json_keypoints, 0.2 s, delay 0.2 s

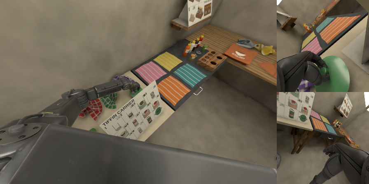R 60 -401 987, 0 0 -100, 100 0 0, 81, tips 13 -10 103, 18 89 104, 3 90 105, -11 90 102, -24 88 86. L 552 104 858, 0 0 -100, -80 59 0, 16, tips 13 -23 104, 20 -51 105, 6 -53 105, -8 -35 48, -18 -34 43. Base. Head 10 58. Camera 120 10 1539, 52 9 -85, 17 -98 0
{"right": {"points": [60.1, -401.0, 1107.2, 9.6, -400.9, 987.3, 110.2, -400.9, 987.1], "thumb": [12.5, -10.4, 103.3], "index": [17.7, 89.0, 104.3], "middle": [3.3, 89.6, 105.3], "ring": [-10.5, 89.9, 102.2], "little": [-23.7, 87.9, 85.8]}, "left": {"points": [551.2, 104.2, 977.6, 537.2, 115.0, 857.6, 566.1, 93.6, 857.7], "thumb": [13.0, -23.2, 104.1], "index": [20.3, -50.8, 105.1], "middle": [5.9, -52.7, 105.0], "ring": [-8.1, -34.6, 47.7], "little": [-18.1, -34.3, 43.4]}, "base": [0.0, 0.0, 0.000], "head": [0.175, 1.011]}

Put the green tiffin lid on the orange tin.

{"right": {"points": [60.1, -400.6, 1107.4, 9.5, -400.6, 987.5, 110.1, -400.6, 987.3]}, "left": {"points": [543.5, 148.6, 1035.3, 535.5, 154.8, 915.3, 552.4, 142.3, 915.3], "thumb": [14.6, -45.7, 95.4], "index": [18.1, -39.7, 101.1], "middle": [5.0, -40.9, 99.9], "ring": [-9.1, -35.6, 46.7], "little": [-18.1, -35.3, 42.4]}, "base": [-0.1, 0.0, 0.000], "head": [0.177, 1.011]}
